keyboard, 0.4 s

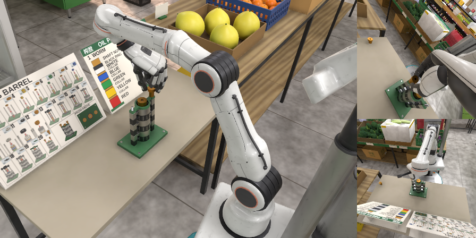R -58 725 968, 1 100 0, 99 -1 -13, 15, tips 21 41 176, 22 90 179, 9 64 89, -15 61 80, -31 60 72. Base. Camera 959, 4 67 74, 100 -6 0

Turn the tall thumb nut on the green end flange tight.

> d1 q23 z4 thumb 0 -1 0 index 1 4 -1 middle 0 -4 11 ring 0 -3 11 little 1 -5 8
